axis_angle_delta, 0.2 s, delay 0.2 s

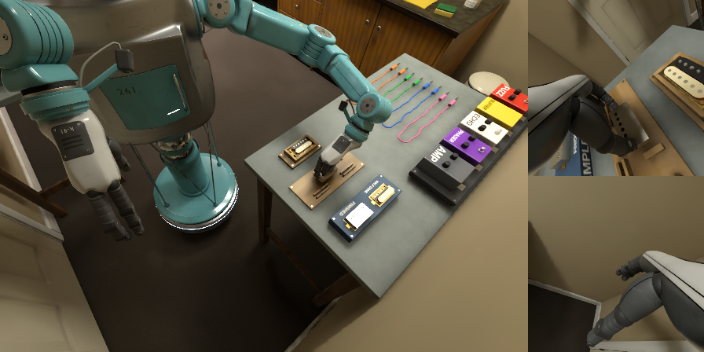R 552 -33 349, 0 0 -100, 100 0 0, 96, tips 15 -12 123, 21 106 124, 4 106 125. L 465 428 43, 0 0 -100, -34 94 0, 38, tips 15 -9 125, 15 -81 125, 6 -44 69. Base. Camera 795 92 700, -49 20 -85, 36 93 1

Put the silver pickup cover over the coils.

right position: 0.0 0.0 0.0
left position: -1.0 0.0 2.3; rotation: 0.01 0.00 1.00 27.7; gripper: 2.4; thumb: 0.1 -0.6 0.0; index: 0.0 0.4 0.0; middle: 0.0 0.0 -0.5
base: 0.0 0.0 0.0
